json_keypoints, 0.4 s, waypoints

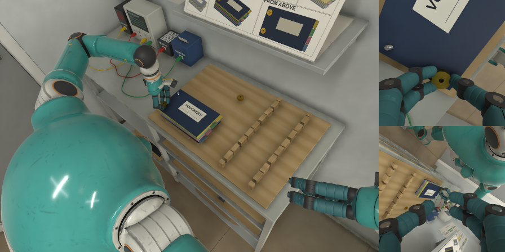R 287 -369 364, -14 79 -60, -65 38 66, 19, tips 0 -19 145, 12 18 146, -12 18 147. L 362 222 72, 0 0 -100, -85 -53 0, 15, tips 0 18 145, 12 -15 146, -12 -13 146. Base. Camera 94 -389 786, 30 51 -81, 72 -67 -16
{"right": {"points": [303.7, -463.3, 435.3, 300.0, -376.1, 350.6, 274.4, -361.0, 376.4], "thumb": [0.0, -18.9, 145.2], "index": [11.5, 17.7, 146.3], "middle": [-11.5, 17.6, 146.8]}, "left": {"points": [362.1, 222.5, 192.3, 347.4, 213.2, 72.3, 376.7, 231.4, 72.3], "thumb": [0.0, 17.6, 144.9], "index": [11.5, -14.6, 146.0], "middle": [-11.5, -13.4, 145.8]}, "base": [0.0, 0.0, 0.000]}

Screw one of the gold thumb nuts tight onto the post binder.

{"right": {"points": [304.0, -463.5, 435.5, 300.3, -376.3, 350.7, 274.7, -361.1, 376.7], "thumb": [0.0, -19.8, 145.7], "index": [11.5, 17.4, 146.3], "middle": [-11.5, 17.5, 146.8]}, "left": {"points": [362.5, 222.1, 192.3, 353.0, 223.9, 72.2, 372.6, 219.4, 72.3], "thumb": [0.0, -7.8, 132.2], "index": [11.5, 4.8, 137.3], "middle": [-11.5, 5.0, 137.2]}, "base": [0.1, 0.0, 0.000]}
